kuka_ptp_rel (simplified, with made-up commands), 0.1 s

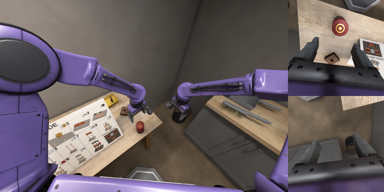R joints 135 25 29 109 -38 -57 114, 477 -182 141, 0 0 -100, 79 62 0, 85. L joints 145 -3 29 111 -10 -45 100, 431 63 158, 0 0 -100, -70 71 0, 85. Torso joints 821. Base. Camera 127 5 685, 66 4 -75, 6 -100 0

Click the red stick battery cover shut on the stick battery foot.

R: PTP_REL {A1 0.06, A2 0.02, A3 -0.06, A4 0.14, A5 -0.11, A6 0.12, A7 0.05}
L: PTP_REL {A1 0.00, A2 0.28, A3 -0.08, A4 -0.08, A5 -0.15, A6 -0.21, A7 -0.03}
